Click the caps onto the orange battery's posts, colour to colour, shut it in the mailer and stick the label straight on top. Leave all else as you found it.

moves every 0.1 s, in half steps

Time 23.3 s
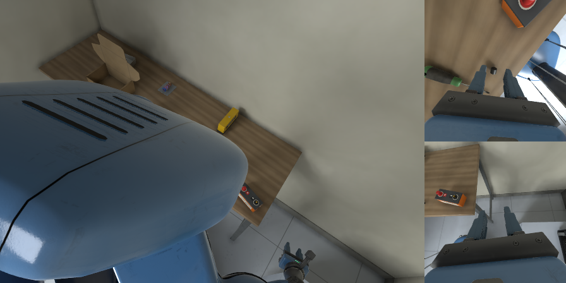C558 R612768288533570564589500453039e514736236 L543799377501600499470500405039e476737333

L490522504
L497508500
hold
hold
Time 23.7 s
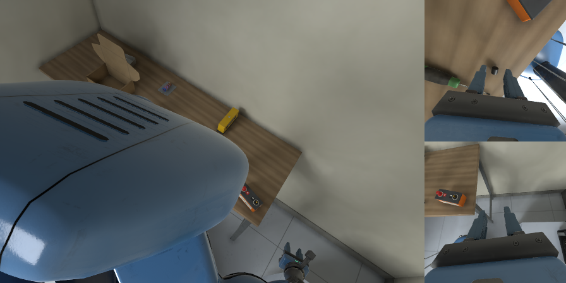C558 R612768288533570564589500453039e514736236 L542802377500600500470500405039e476737333

L497522500500502500500
L497544500
L497546500
L499536501
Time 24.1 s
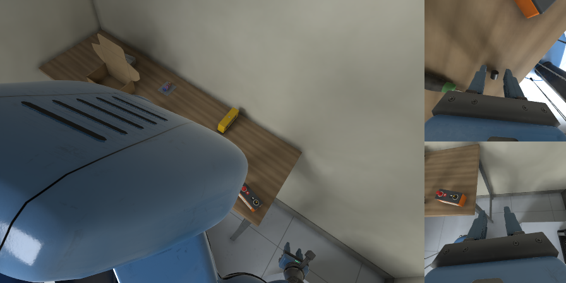C558 R612768288533570564589500453039e514736236 L542809377500600500469500405039e476737334

L500520500
hold
L500500500
L500500500500500500461
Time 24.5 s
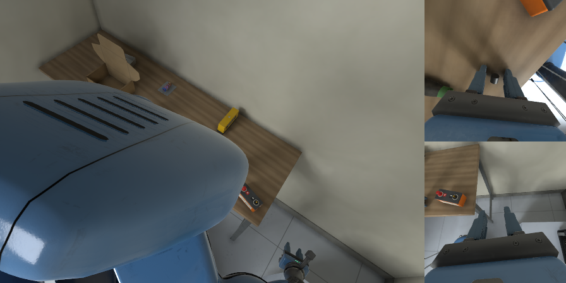C558 R612768288533570564589500453039e514736236 L542812377500600500469500405039e477737334

hold
hold
hold
hold
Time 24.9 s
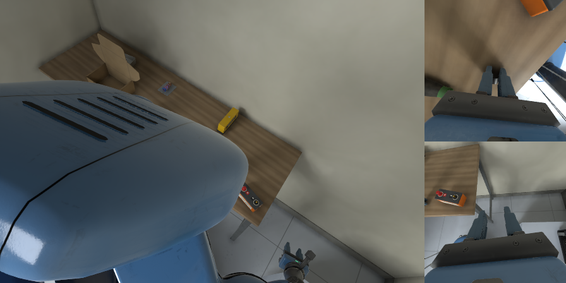C558 R612768288533570564589500453039e514736236 L542812377500600500469500405017e477737334

hold
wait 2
L508476500508494472500
L520448500516486440500
L532426489517482422500
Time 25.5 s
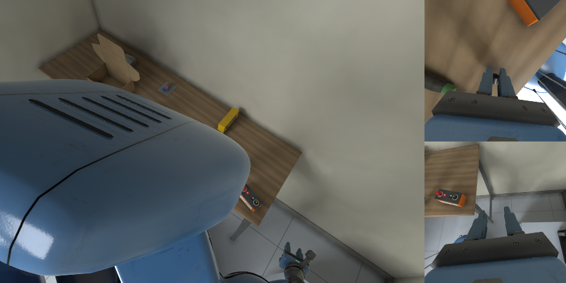C558 R612768288533570563589500454039e514736236 L544807378521598506475511404016e467737327

L546414478515482415500
L556412465512482415500
L564418456507484421500
L568432452501488426500
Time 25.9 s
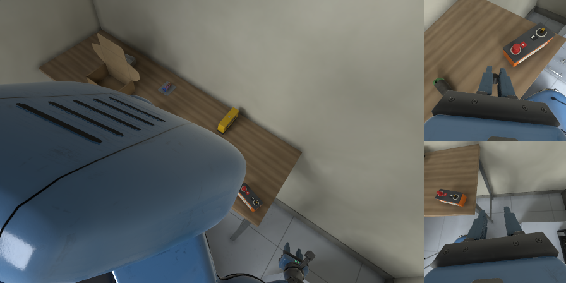C558 R612768288533570564589500453039e514736236 L556789370571567520500528404016e449734315

L567448450496488432500
L565464446492488439500
L565476443490488446500
L560488449491490458500
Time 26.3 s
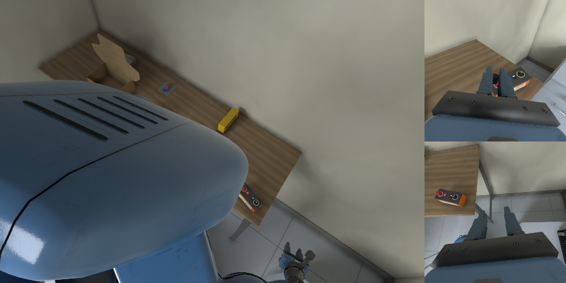C558 R612768288533570564589500453039e514736236 L570781360592530526521519404016e446734321

L551500455491492472500
L547506459491490478500
L549508461492484476500
L553510459491476475500
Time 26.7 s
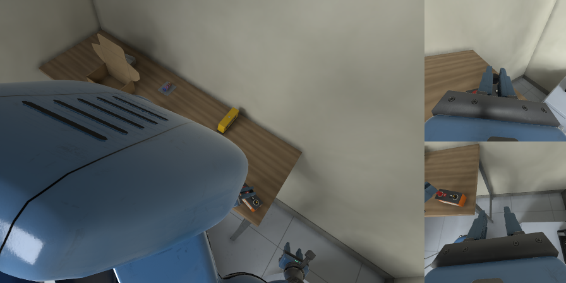C558 R612768288533570564589500453039e514736236 L581781350594513533532507406016e456736329

L546522464491478480500
L531536474496488490500
L515538487
L504532496
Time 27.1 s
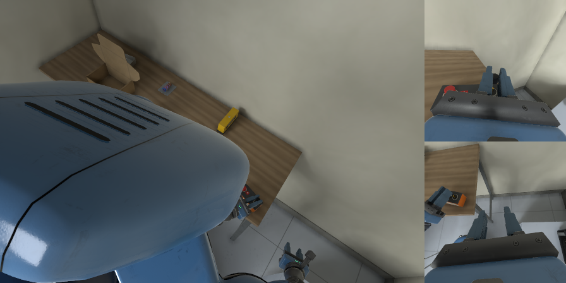C558 R612768288533570564589500453039e514736236 L589788344590505542542500409016e472737329

L500520500
L499508501
L499502501
hold
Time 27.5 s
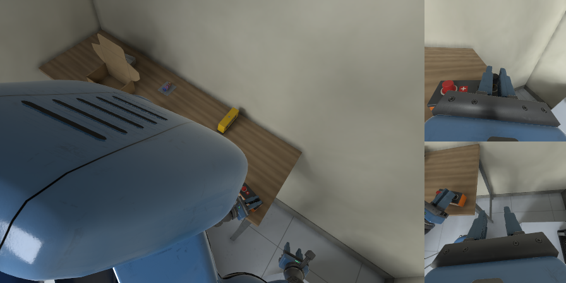C558 R612768288533570564589500453039e514736236 L589791345591505542542500409016e474737329

hold
L500502500
L500506500
L500508500
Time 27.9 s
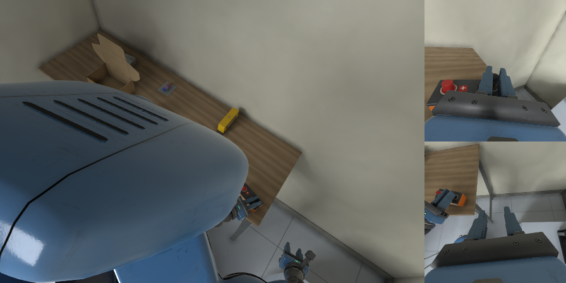C558 R612768288533570564589500453039e514736236 L589792344591506542542500409016e475737329

L500510500
L500510500
L500510500
hold
